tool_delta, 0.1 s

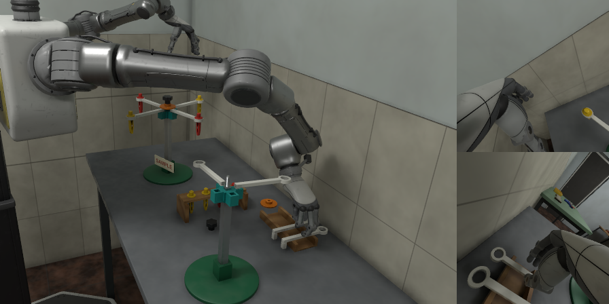R 245 643 1001, 0 100 0, 44 0 -90, 23, tips 15 31 134, 26 70 135, 7 70 135, -11 43 71. L -163 274 1639, 0 100 0, -80 0 -60, 104, tips 9 10 133, 25 -112 135, 7 -113 135, -11 -113 131. Base. Camera 705, 2 39 92, 100 -5 0

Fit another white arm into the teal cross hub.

R500500503500500500499t500500500i499500500m500499500r500500499 L500500500 B500500500
